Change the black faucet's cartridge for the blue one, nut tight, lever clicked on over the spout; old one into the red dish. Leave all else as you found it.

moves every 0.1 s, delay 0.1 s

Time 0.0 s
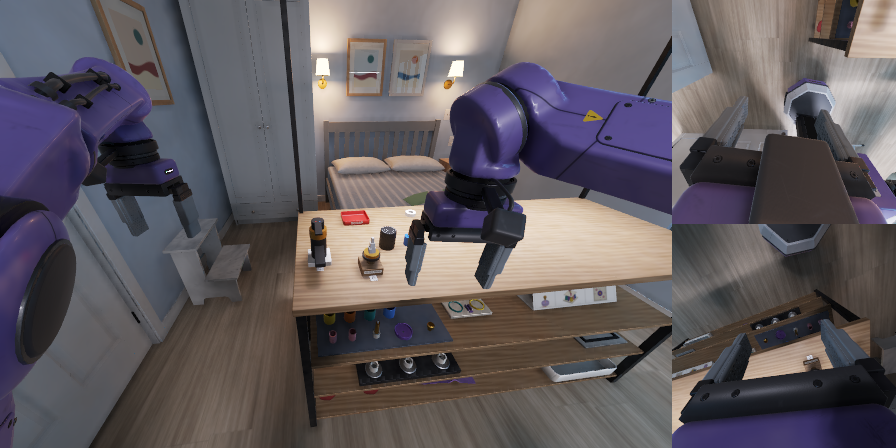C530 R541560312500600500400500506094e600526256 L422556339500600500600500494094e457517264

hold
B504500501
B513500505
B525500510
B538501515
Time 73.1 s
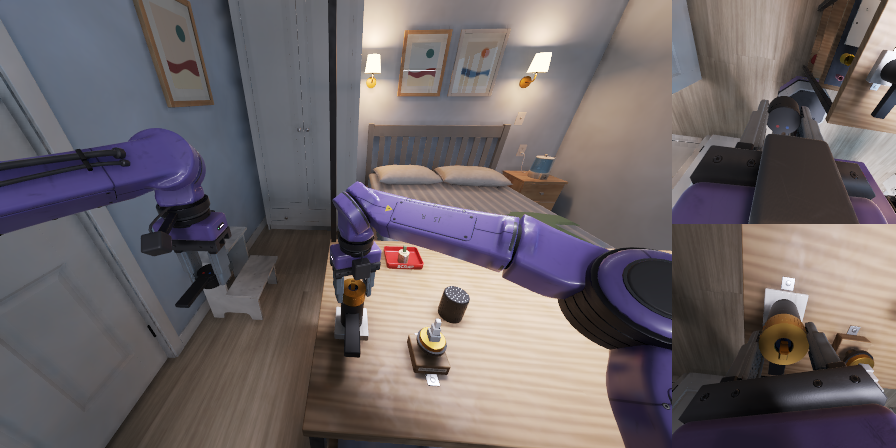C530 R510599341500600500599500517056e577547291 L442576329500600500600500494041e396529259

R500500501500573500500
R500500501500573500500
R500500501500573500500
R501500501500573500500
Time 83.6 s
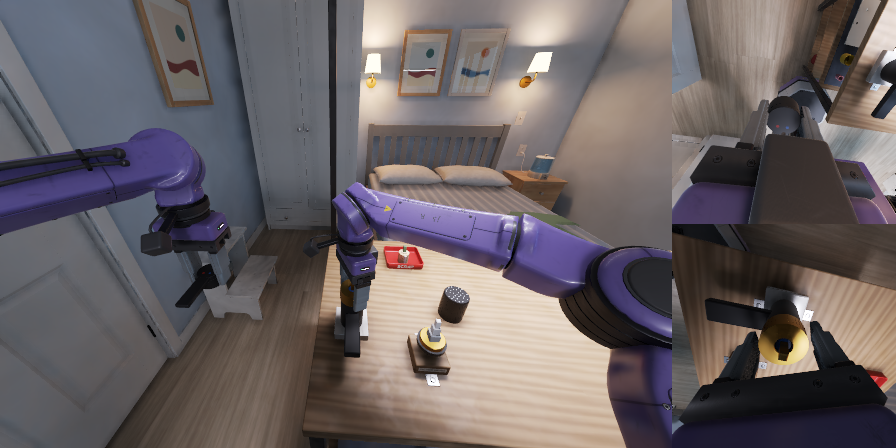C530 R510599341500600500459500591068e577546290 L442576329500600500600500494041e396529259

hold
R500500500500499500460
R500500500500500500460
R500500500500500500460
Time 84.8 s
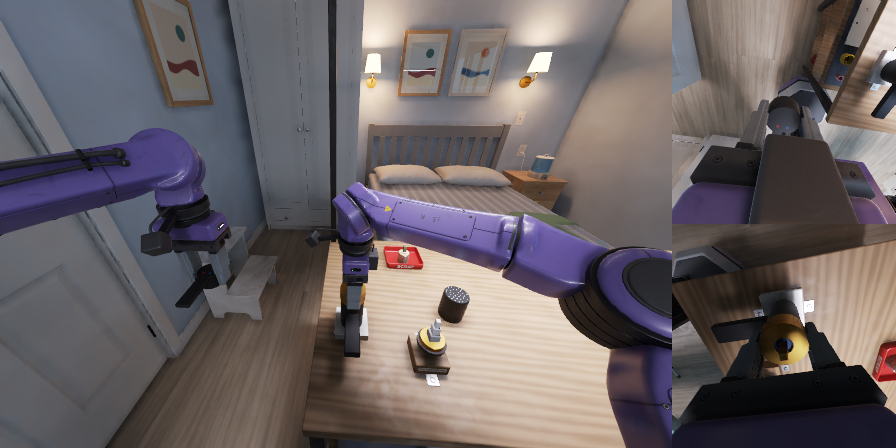C530 R510599341500600500514500599056e577546291 L442576329500600500600500494041e396529259

R500500501500573500500
R500500501500573500500
R500500501500573500500
R500500501500572500500
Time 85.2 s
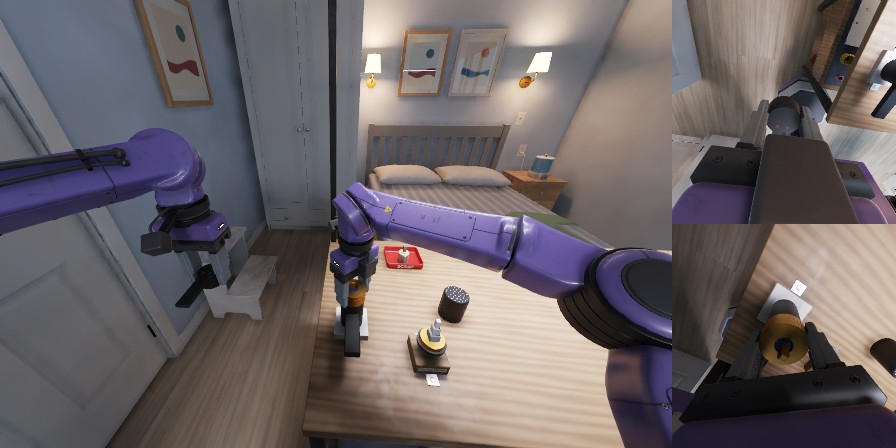C530 R510599341500600500583500556056e577547291 L442576329500600501600500494041e396529259

R500500501500572500500
R500500501500573500500
R500500501500573500500
R500500501500573500500
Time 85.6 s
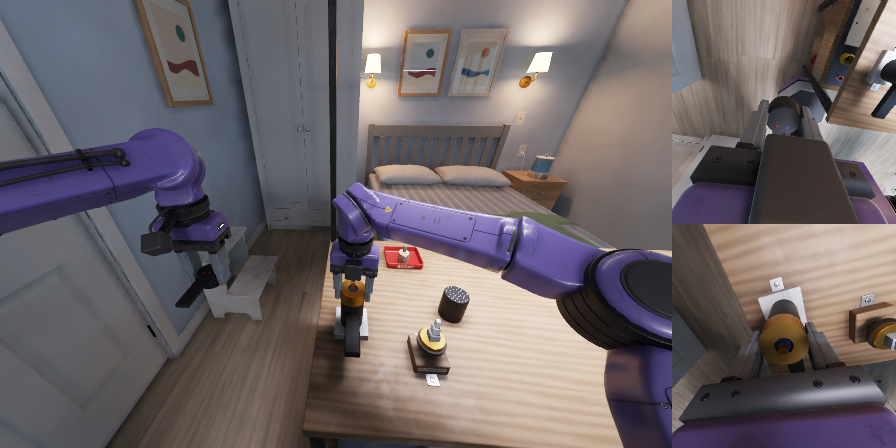C530 R510599341500600500597500476056e578548291 L442576329500600500600500494041e396529259

R500500501500572500500
R501500501500573500500
R501500501500573500500
R501500501500573500500
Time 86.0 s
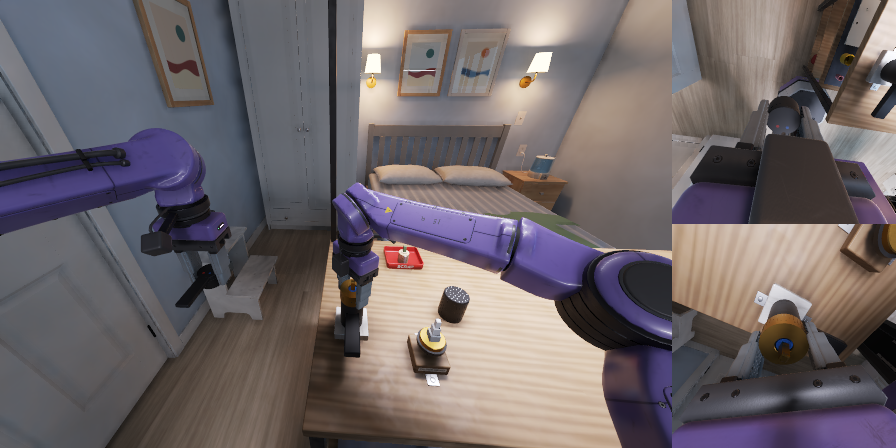C530 R510599341500600500547500412056e578548291 L442576329500600500600500494041e396529259

R501500501500573500500
R501500501500573500500
R501500500500573500500
R501500500500560500500
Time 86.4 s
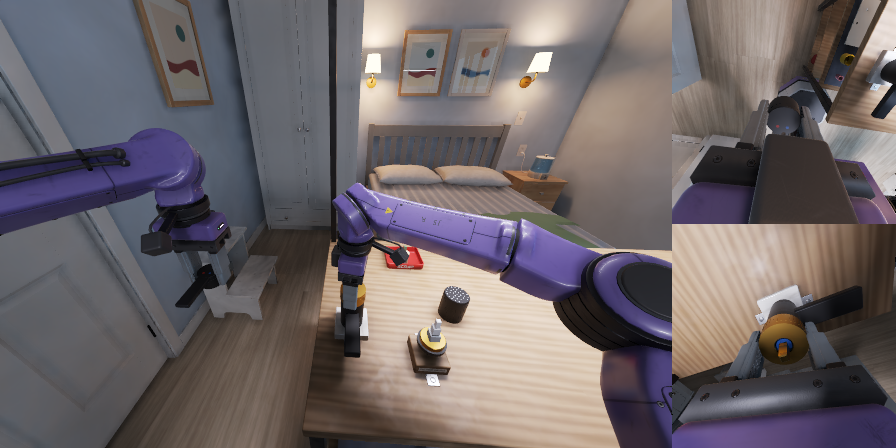C530 R510599341500600500466500406056e578549292 L442576329500600500600500494041e396529259

R501500500500540500500
R500500500500521500490
R500500500500509500490
R500500501500504500490
